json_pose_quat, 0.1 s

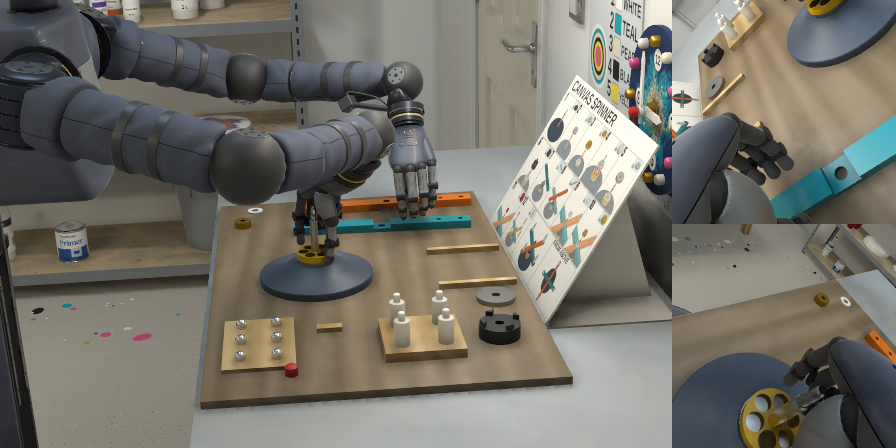R 444 -53 919, -12 -7 -99, -51 86 0, 46, tips 15 5 124, 14 88 125, 6 44 74, -10 40 65, -21 39 59. L 610 142 903, 4 0 -100, 4 100 0, 40, tips 15 -19 124, 21 -74 126, 4 -74 125, -12 -75 122, -27 -77 109. Base. Camera 409 -1687 1569, 4 93 -35, 100 -6 -4
{"right": {"position": [0.444, -0.053, 0.919], "rotation": [0.066, 0.263, -0.962, 0.020], "gripper": 0.046, "thumb": [0.015, 0.005, 0.124], "index": [0.014, 0.088, 0.125], "middle": [0.006, 0.044, 0.074], "ring": [-0.010, 0.040, 0.065], "little": [-0.021, 0.039, 0.059]}, "left": {"position": [0.610, 0.142, 0.903], "rotation": [0.020, 0.022, 1.000, 0.002], "gripper": 0.040, "thumb": [0.015, -0.019, 0.124], "index": [0.021, -0.074, 0.126], "middle": [0.004, -0.074, 0.125], "ring": [-0.012, -0.075, 0.122], "little": [-0.027, -0.077, 0.109]}, "base": [0.000, 0.000, 0.000]}

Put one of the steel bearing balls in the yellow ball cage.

{"right": {"position": [0.444, -0.053, 0.953], "rotation": [0.065, 0.263, -0.962, 0.020], "index": [0.015, 0.088, 0.125]}, "left": {"position": [0.609, 0.141, 0.916], "rotation": [0.021, 0.022, 1.000, 0.002], "index": [0.021, -0.075, 0.126], "middle": [0.004, -0.075, 0.125]}}
